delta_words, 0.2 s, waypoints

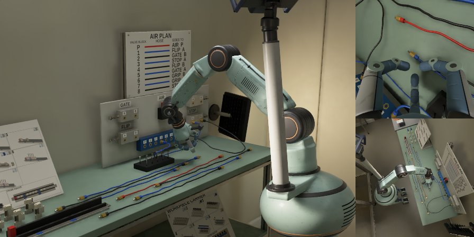R 69 605 2104, 39 85 36, -62 53 -58, 23, tips 0 -20 133, 17 9 132, -17 10 132. Base. Camera 659, 0 21 98, 100 -1 0

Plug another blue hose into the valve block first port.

R right 10 down 17 away 8 ccw 1 open 1t500500501i500500500m499500500 B500500500
